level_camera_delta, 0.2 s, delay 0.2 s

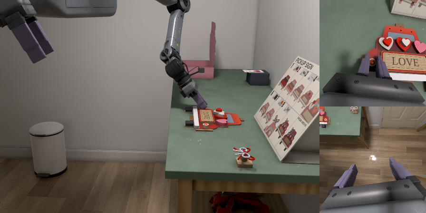R -249 95 687, 43 90 6, 16 -1 -99, 94. L 197 426 1387, 62 78 -9, -15 0 -99, 22. Camera 456, 0 30 95, 100 0 0

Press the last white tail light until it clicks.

R500500500 L500503500500500500515
